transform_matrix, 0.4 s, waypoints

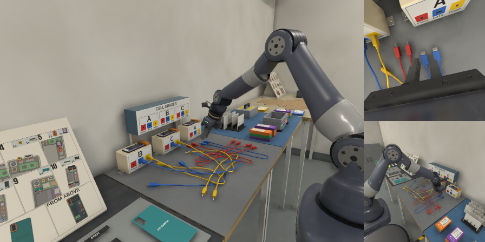R 636 -173 48, 43 0 -90, 0 -100 0, 22. Base. Camera 141 654 410, 59 -76 -28, -80 -60 -4
matrix: 0.905 -0.003 0.425 0.636 -0.004 -1.000 0.000 -0.173 0.425 -0.002 -0.905 0.048; gripper: 0.022
base: 0.000 0.000 0.000

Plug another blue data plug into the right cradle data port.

matrix: 0.905 -0.004 0.425 0.635 -0.005 -1.000 0.000 -0.169 0.425 -0.002 -0.905 0.030
